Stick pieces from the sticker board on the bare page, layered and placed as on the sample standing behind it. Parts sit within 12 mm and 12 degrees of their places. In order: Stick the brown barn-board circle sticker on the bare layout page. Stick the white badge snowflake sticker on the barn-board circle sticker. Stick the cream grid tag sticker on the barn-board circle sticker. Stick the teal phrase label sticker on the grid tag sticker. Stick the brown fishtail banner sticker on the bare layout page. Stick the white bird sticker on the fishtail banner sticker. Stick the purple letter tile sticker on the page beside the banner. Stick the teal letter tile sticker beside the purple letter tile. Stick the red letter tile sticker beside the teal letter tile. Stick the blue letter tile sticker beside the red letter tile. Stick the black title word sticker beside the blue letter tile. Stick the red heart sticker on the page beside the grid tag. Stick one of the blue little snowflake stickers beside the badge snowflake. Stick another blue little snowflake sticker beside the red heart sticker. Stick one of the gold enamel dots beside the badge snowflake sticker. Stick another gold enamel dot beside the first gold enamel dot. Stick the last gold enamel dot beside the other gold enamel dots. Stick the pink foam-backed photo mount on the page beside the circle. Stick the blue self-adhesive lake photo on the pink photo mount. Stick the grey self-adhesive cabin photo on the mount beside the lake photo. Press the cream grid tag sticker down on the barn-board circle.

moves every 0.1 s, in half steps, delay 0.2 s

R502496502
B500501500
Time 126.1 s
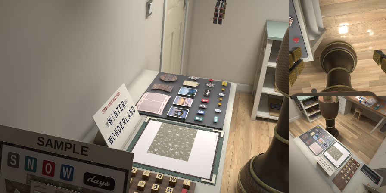C526 R611602709500600500539500592132e678458679

B500504500
R504498500 B500507500
B499511501
B499515501
B499519501
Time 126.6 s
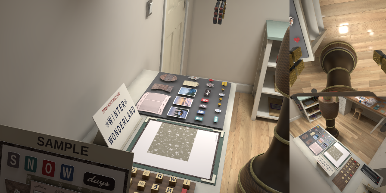C526 R610602707500600500539500592132e677458677

B498522501
B498526501
B498530501
B498533501
B498536501
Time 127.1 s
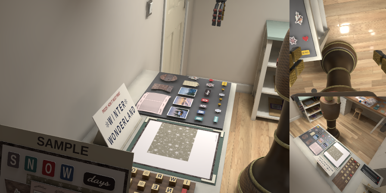C526 R606602695500600500538500592132e673458665

B498539502
B497543502
B497546502
B497549502
B497551502
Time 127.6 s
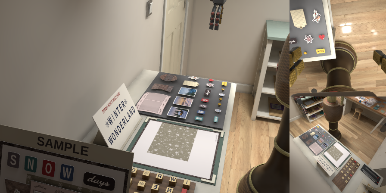C526 R599602674500600500538500593132e666458645

B496553502
B496556502
B496558503
B496560503
B496562503
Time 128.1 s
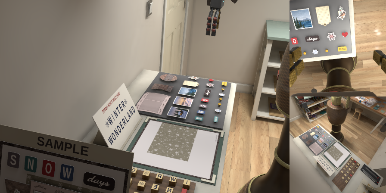C526 R589602646500600500537500593132e657458617

B496564502
B496565502
B496566503
B496567503
B495568503
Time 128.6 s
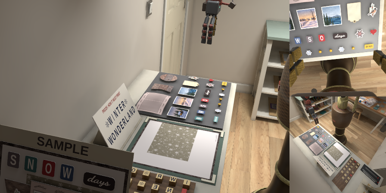C526 R578602613500600500536500593132e647458585

B495569503
B495570503
B496570503
B496569503
B496569503
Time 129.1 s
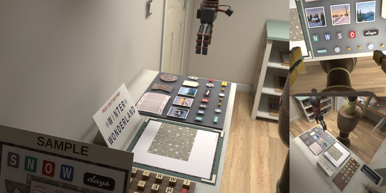C526 R567602576500600500535500594132e636458549

B495569502
B495569502
R504496500 B495567503
B496566503
B496565503
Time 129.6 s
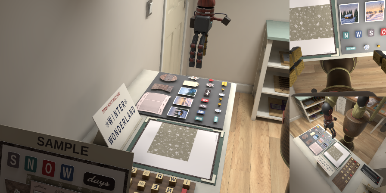C526 R556602541500600500534500594132e625458514

B496564503
B496562502
B496561502
B496559502
B496556503
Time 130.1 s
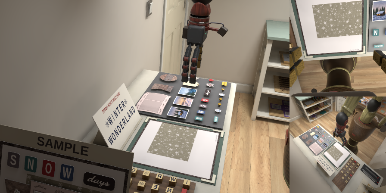C526 R546602508500600500533500594132e616458482

B497553502
B497551502
B497549502
B497546502
B497543502
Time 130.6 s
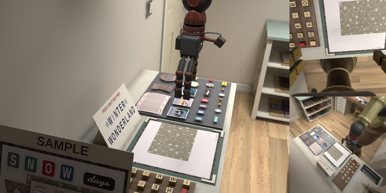C526 R538602480500600500533500595132e608458454

B497540502
B498536501
B498533501
B498530501
B498527501
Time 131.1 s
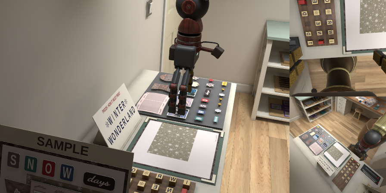C526 R533602459500600500532500595132e602458435

B499523501
B499519501
B499515501
B499511500
B499508500
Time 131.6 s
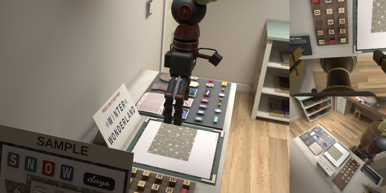C526 R530602448500600500532500595132e599458423

hold
hold
hold
hold
hold
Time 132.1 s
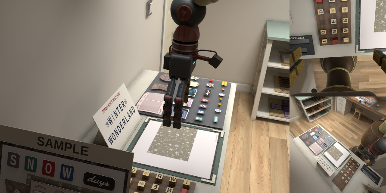C526 R529602446500600500532500595132e599458421

R502494498500502500500
R498484492502510504500
R491468483502518506500
R484446469502524506500
R477430457502524506500
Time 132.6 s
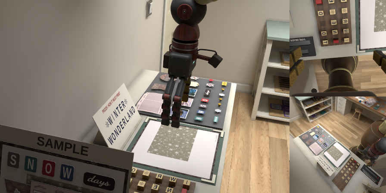C526 R528599444498600501538500592132e601456419

R471420448504524508500
R468418442504524508500
R464422436502524508500
R460428430502524506500
R457438425502524506500
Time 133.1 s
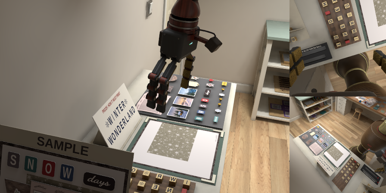C526 R520580430492599506558500582132e610450410

R453448421502524506500
R453460415500524508500
R452472411500524508500
R452482409502524508500
R450490407502524508500
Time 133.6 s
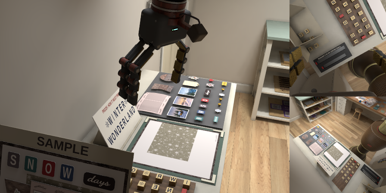C526 R507568408488599511575501566132e608449402

R450494407502524508500
R450496407502524508500
R450496409502524508500
R452496409500522508500
R452494407501522510500
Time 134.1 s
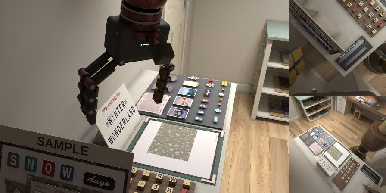C526 R494567383486597518588504548132e597455391

R450494407503524510500
R450496407502524508500
R450496407502522508500
R450496407502522508500
R452494409503524510500
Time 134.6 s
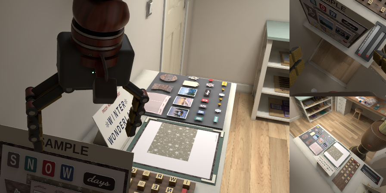C526 R480567357484596524596509528132e584465377

R457494417503524510500
R461494426502524508500
R470496444502522508500
R482496463502520508500
R493496484500514506500
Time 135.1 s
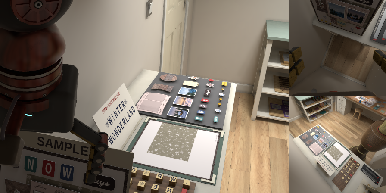C526 R468566336484594530599514506132e572481363

hold
R504494504500500502500
hold
hold
hold
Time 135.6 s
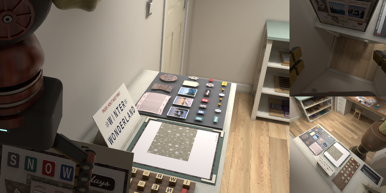C526 R467566334484593532599517500132e571483361

hold
R506494502
R506492504
R506492504
hold
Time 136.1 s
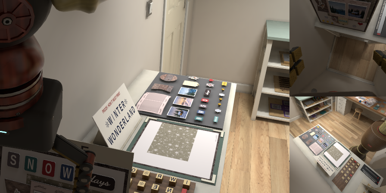C526 R467566334484593532599517500132e571483361

hold
hold
B500497500
B500490500
B500481501
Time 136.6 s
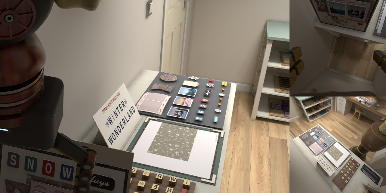C526 R467566334484593532599517500132e571483361

B501472501
B501464501
B501456501
B501450502
B502444502
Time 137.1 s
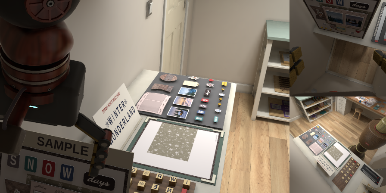C526 R472565349484593532599517501132e576482376

B502439502
B501434502
B501431502
B502428502
B502427502
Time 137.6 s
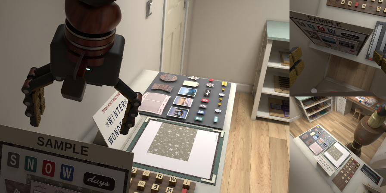C526 R482566378484593532599517501132e586483406

B502426502
B502427502
B502428503
B501431502
B501434502
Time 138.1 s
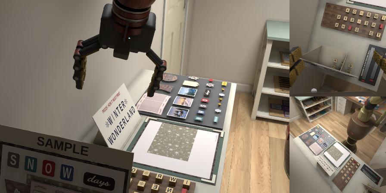C526 R493566413483593532599517502132e597483442

B501439502
B501445502
B501451501
B501458501
B501465501
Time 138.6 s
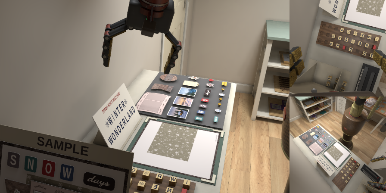C526 R502566442483593531598517503132e605484471

B501473501
B500481501
B500490501
hold
hold
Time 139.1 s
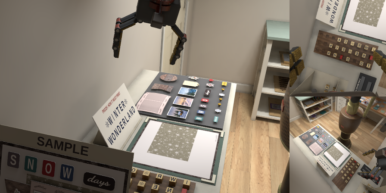C526 R506566454483593531598517503132e609484483

hold
hold
hold
hold
hold
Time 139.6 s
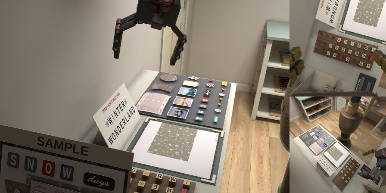C526 R506566453483593532598517503132e609483483

hold
hold
hold
R504496504
R504502504e488524493
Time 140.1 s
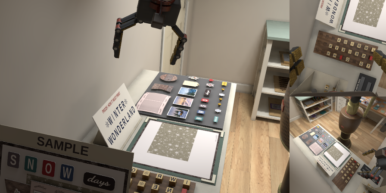C526 R506566453483593532598517503132e609483483

R504516504e488538493
R504530502e488554493
R504542502e488562493
R504550502e488564493
R504550502e488564493
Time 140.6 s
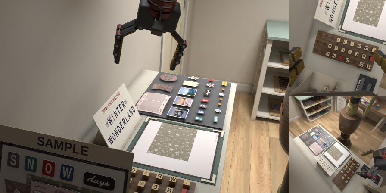C526 R506572453483593532598517503132e609489483

R504542502e488562493
R504536502e488560493
R504536502e488560493
R504538502e488560493
R504536502e490558493
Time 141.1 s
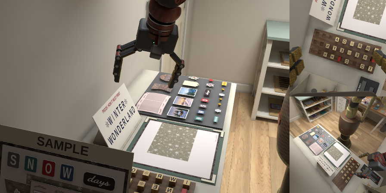C526 R506585453483593532598517503132e609501483

R504536502e490558493
R504534504e490558495
R504536504e488560493
R504538502e488560493
R504536502e488558493
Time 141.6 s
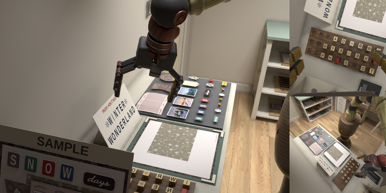C526 R506596453483593532598517503132e609512483

R504526502e490556495
R504510502e490542495
hold
R502494502
hold
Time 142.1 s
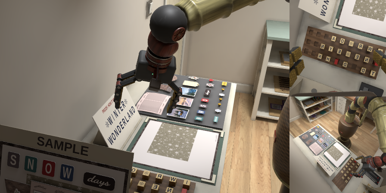C526 R506602453483593532598517503132e609519483

hold
R504498504
R511498521496502500500
R521500543492506498500
R533500574492508498500
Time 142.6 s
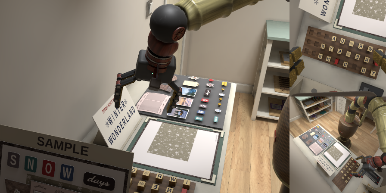C526 R507602455483594531598517503132e610518485

R540502594492508498500
R545504605492508498500
R545506607490508497500
R545506607492508497500
R545506607492508497500
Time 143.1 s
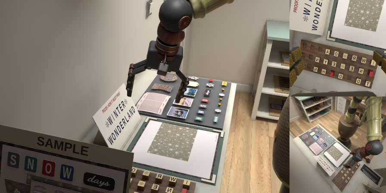C526 R516604478486596524599516495132e618504500

R545506607492506497500
R547504607492508498500
R547504609492508498500
R547504607492508497500
R543506608494508496500
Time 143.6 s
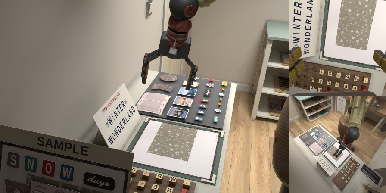C526 R527607506489598517598513487132e628495515

R543506608494508496500
R545506607492506498500
R547504609492506498500
R547506609494508498500
R545506607494508496500
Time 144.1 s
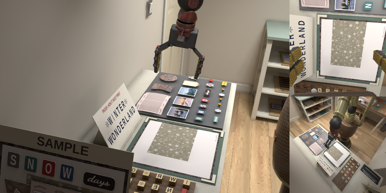C526 R538609535492599510597510480132e636490528

R542506604492508497500
R540506600492508497500
R533504580494508498500
R526500557494506498500
R516498529
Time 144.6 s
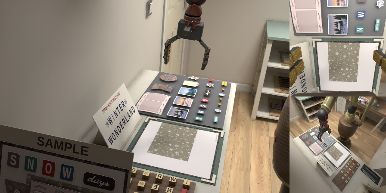C526 R548611561495600503596506473132e640489538

R507498510500502500500
hold
hold
R503506518
R505518542500500500460
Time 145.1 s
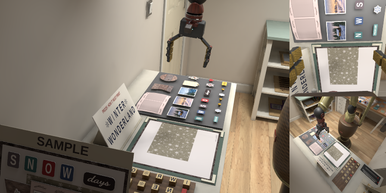C526 R549611564495600501595505471132e641489540

R504532570500500502460
R503542588502500506460
R504548596502500508500
R506550600502500508500
R506548602505500510500
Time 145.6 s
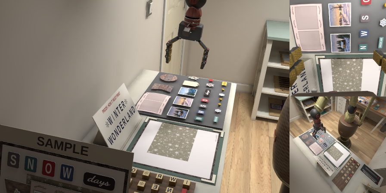C526 R549621582492600502595508471131e636494548

R506550602505502510460
R506550600505502510460
R504550600504500508460
R504548600504500508460
R504550602505500510460
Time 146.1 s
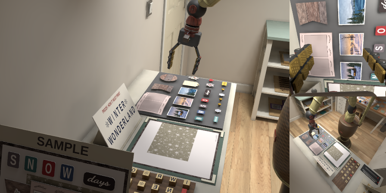C526 R550635608485599504594515471091e631502562

R504550600505500510460
R504550600504500508460
R502550600504500508462
R504550598505500510500
R504548596505500510500
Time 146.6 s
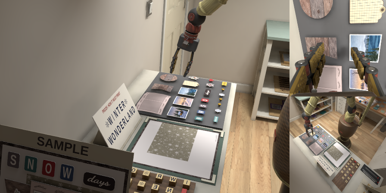C526 R551649635479598506593522471045e627514579

R504544590505500510500
R502534572504500508500
R501524550504502508500
R499508524
hold
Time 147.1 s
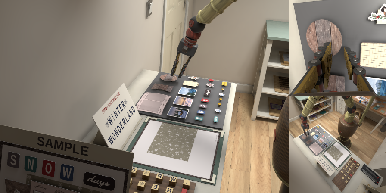C526 R551660657472596508591529471025e627527592

R502494498502500502500
R502496496
hold
hold
hold
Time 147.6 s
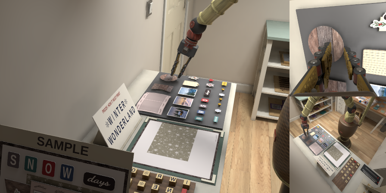C526 R551660658470595509591531471025e627527592

R500496496
R500496494
hold
hold
hold
R502496500
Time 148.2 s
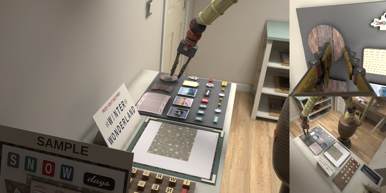C526 R551660657470595509591531471025e627527592

R504500504
R506502506
R506504506
R504504502
R504506500
R502506498
